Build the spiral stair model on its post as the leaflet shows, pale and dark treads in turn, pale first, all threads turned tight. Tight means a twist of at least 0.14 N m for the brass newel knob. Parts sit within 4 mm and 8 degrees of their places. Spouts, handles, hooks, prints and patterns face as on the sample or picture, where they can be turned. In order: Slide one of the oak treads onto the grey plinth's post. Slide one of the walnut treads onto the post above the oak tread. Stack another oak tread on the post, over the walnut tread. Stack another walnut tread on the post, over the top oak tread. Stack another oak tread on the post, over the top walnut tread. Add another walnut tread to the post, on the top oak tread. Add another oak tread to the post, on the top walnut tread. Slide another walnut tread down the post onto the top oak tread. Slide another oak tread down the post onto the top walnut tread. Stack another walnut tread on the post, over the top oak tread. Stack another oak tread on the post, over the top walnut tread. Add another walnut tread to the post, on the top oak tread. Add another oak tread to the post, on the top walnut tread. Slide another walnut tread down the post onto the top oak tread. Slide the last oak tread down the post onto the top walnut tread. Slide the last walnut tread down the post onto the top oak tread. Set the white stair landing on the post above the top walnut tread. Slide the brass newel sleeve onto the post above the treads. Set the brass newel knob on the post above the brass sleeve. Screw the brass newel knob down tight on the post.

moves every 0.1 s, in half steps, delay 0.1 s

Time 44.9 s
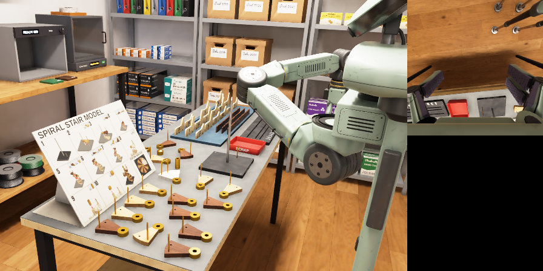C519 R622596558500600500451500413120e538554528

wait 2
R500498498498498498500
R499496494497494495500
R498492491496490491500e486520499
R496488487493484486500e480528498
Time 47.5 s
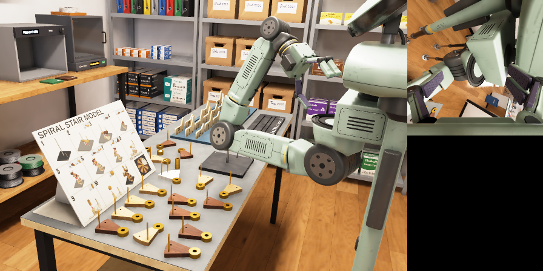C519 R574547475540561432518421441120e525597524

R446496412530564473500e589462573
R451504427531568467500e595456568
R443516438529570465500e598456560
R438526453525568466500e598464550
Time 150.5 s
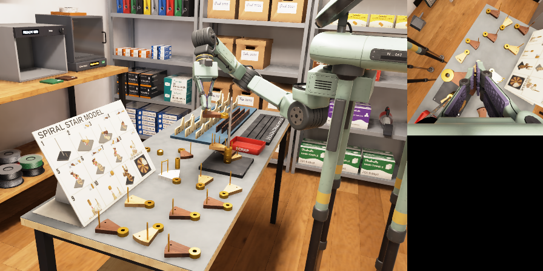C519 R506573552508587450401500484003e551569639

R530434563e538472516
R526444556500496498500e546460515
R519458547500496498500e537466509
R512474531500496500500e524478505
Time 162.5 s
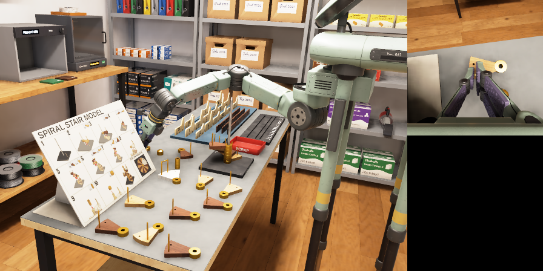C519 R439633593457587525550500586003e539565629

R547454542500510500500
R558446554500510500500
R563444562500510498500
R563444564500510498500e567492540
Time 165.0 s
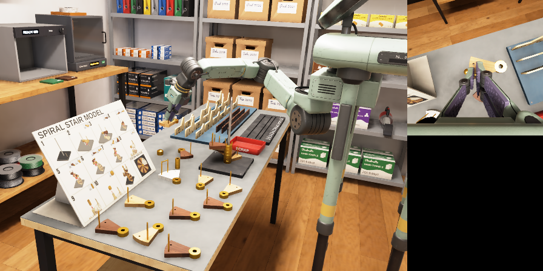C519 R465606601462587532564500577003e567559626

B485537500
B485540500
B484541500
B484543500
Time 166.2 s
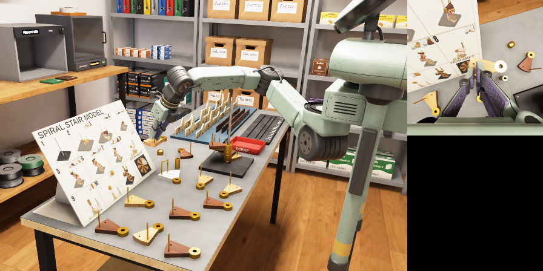C519 R458606543462587532564500577003e559559568

B486536500
B487534500
B488531500
B489529500
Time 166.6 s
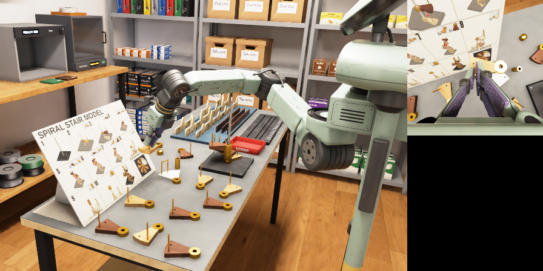C519 R455606527462587532564500577003e557559552

B490525500
B491521500
B493517500
B495513500
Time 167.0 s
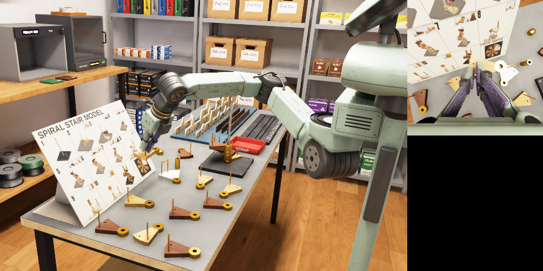C519 R454606517462587532564500577003e556559542

B497509500
B498505500
hold
hold
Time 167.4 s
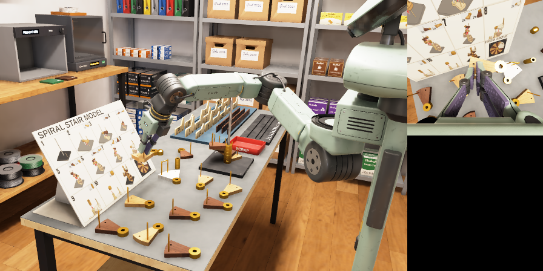C519 R454606514462587532564500577003e556559539

hold
hold
hold
R509492508500502500500
R516482520500504500500
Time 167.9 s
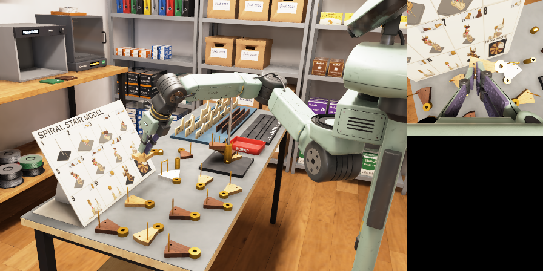C519 R454606514462587532564500577003e556559539

R531466537500506500500
R545452550500508500500
R555442562500512500500
R556438568500514498500
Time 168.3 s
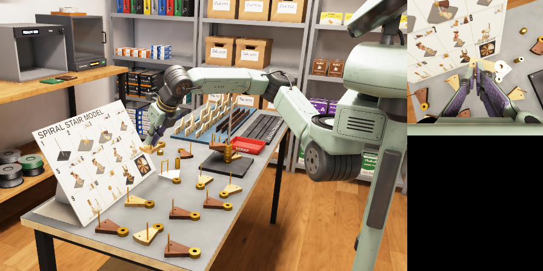C519 R462598523463587534568500573003e567555541

R555438570500516498500
R555440570502518500500e553488502
R559438573502520500500e541508508
R557442573500520498500e536506505
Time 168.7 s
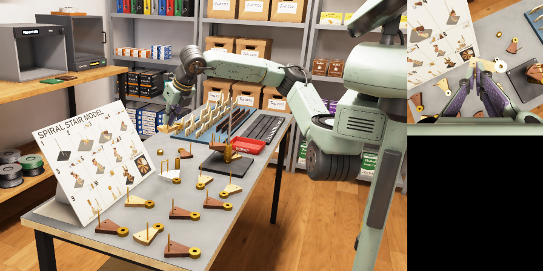C519 R474584538468587538577500564003e579553542

R558442575500522498500e539492498
R561442573500522500500
R563446572502524500500
R565450572502524498500
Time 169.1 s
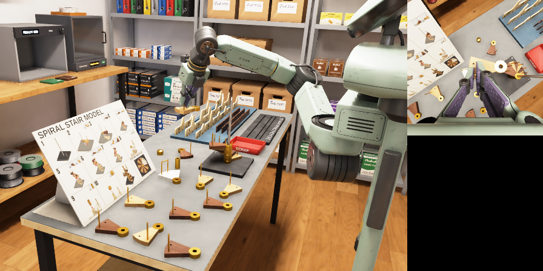C519 R488572554474587542586501551003e588551541

R566454568500524498500
R567458564500522500500
R562468555502518500500
R553476543502514500500
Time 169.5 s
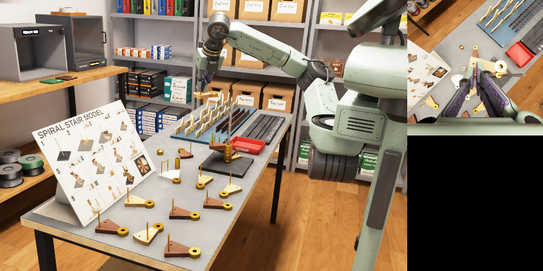C519 R502562569482587546593500536003e596547538

R535484527500510500500
R522490513500506498500
R511496504
hold
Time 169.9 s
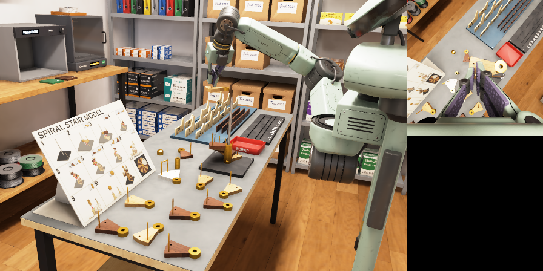C519 R509559574485587547595500530003e599546538

hold
hold
R505504493
R515508485
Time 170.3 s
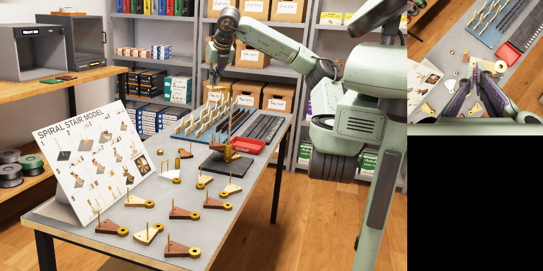C519 R510560573486587547595500530003e599547537

R523512476
R525516474
R518522481
R510526490
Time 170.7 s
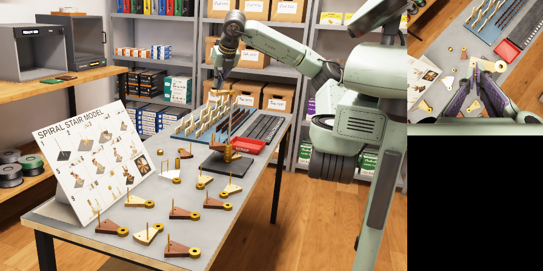C519 R515563569485587547595500530003e605549537

R503524496
R500520500
R500516500
R500512500
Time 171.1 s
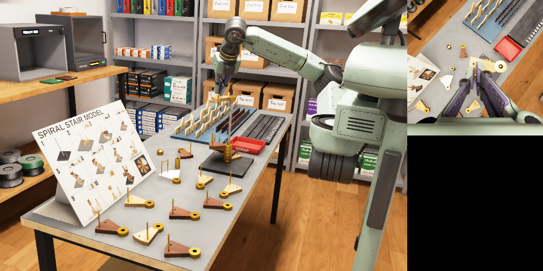C519 R515568568485587547595500530003e606550538

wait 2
R500500500
hold
R500502500
R500512500
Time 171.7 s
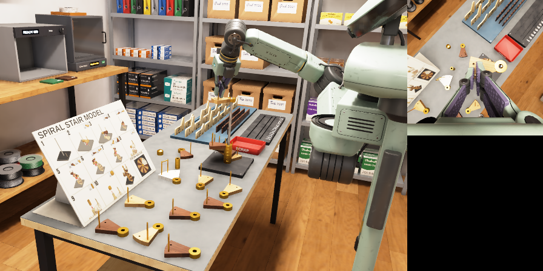C519 R515569568485587547595500530003e607551538

R500526500e502520509
R500550500e510532512
R500572500
R500582500
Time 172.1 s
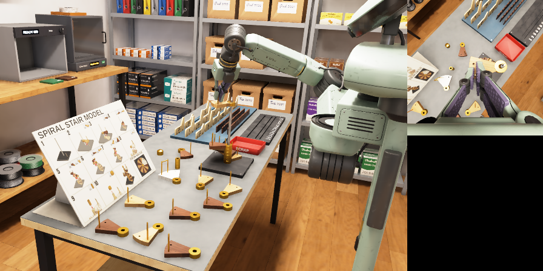C519 R515577568485587547595500530003e609557540

R500582500
R500574500
R500560500
R502542498
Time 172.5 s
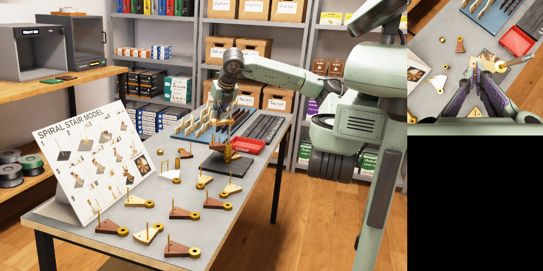C519 R515594568485587547595500530003e611565542

R500526498
R500510500
R500502500
hold
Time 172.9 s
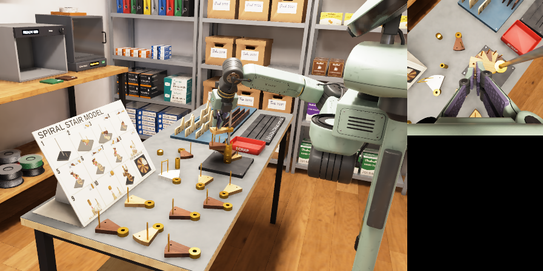C519 R515599568485587547595500530003e612566542

hold
R500502500
R500506500500498500500
R500510500
R500514500
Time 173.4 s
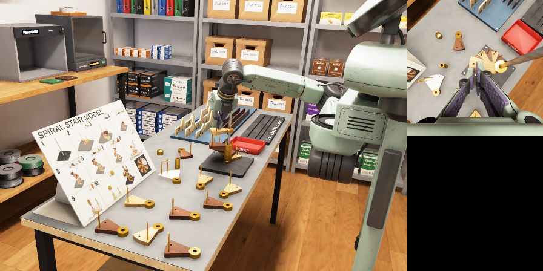C519 R515601568485587547595500531003e612567542

R500520500
R500528500
R500536500500502500500
R500540500
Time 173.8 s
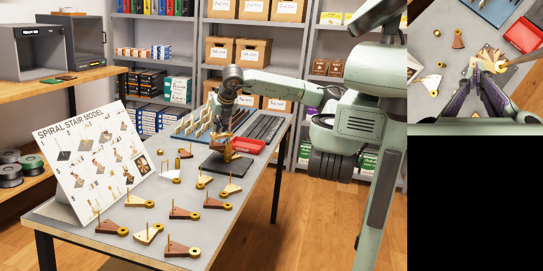C519 R515606568485587547595500530003e613569542

R500536500
R500526500
R502518500
R502512500500500500510
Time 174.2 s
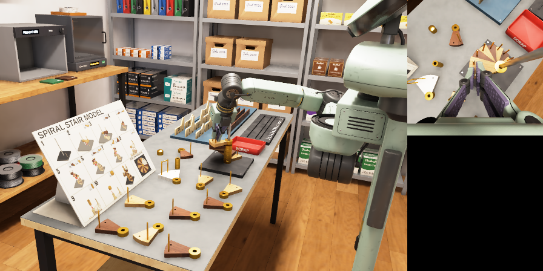C519 R515613568485587547595500530003e613573543

R502506500500500500506
hold
R500500500
hold
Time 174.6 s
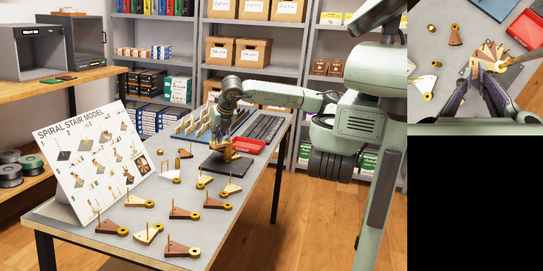C519 R515614568485587547595500530012e614574543

hold
R501490494
R504478489
R506462481
R507456473500502500506
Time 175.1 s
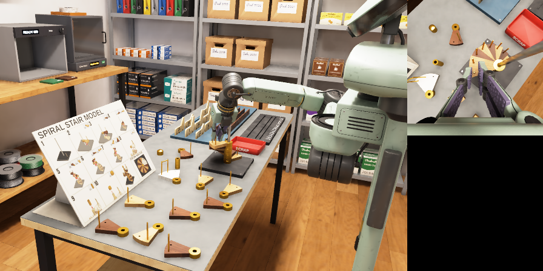C519 R516609566485587547595500530012e614571542

R502468460500506500500
R496488446500508500500
R488502428500512500500
R481510413500514500500e455450499
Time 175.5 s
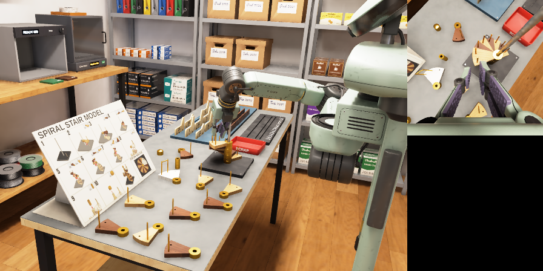C519 R515605554488587548597501524018e610566542

R478512404500514498500e442440497
R479514402500516498500e428458502
R474518405498516500500e416474504
R470522404498516500500
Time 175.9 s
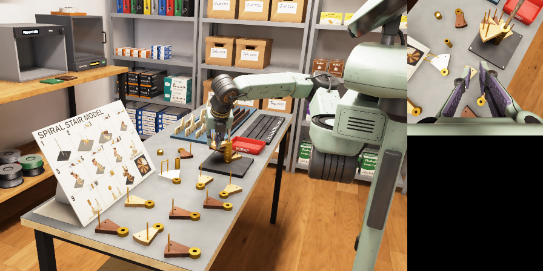C519 R511608536493586550599500514018e600558542

R466524404498518500500
R463524407500518500500
R460524413500518500500
R456524412498518502500
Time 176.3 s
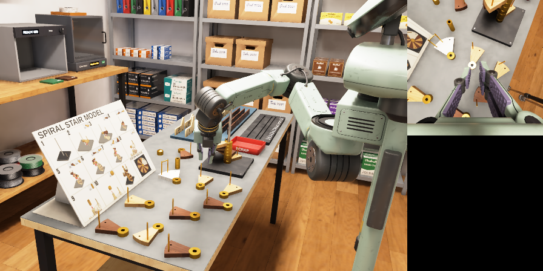C519 R502614513501586550600500499018e570552540

R452522413498518502500
R452520415500518500500e383506460
R450520413500518500500e387512455
R450520413498516500500
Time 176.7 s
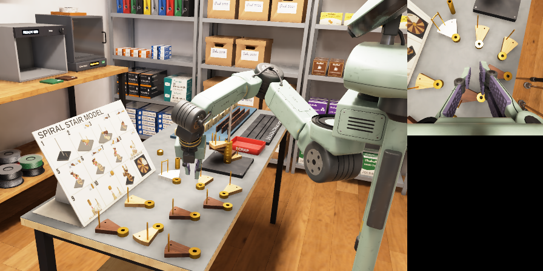C519 R491618494508586550599500485018e545553532

R451516417500514502500
R453514419500514502500
R462512433500512500500
R470512445498510500500e452500454
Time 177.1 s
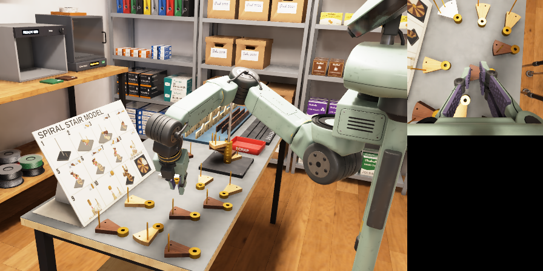C519 R481622477513586549597500475018e526555519

R480510465498508502500e474488466
R488506479e488484477
R495502493500502502500e496490489
hold
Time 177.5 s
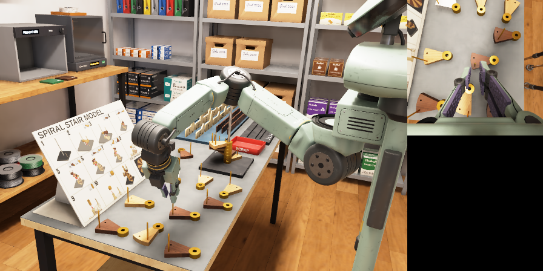C519 R478623472515587548596500470018e522552514

R500500500
hold
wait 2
R503510507
R504522513
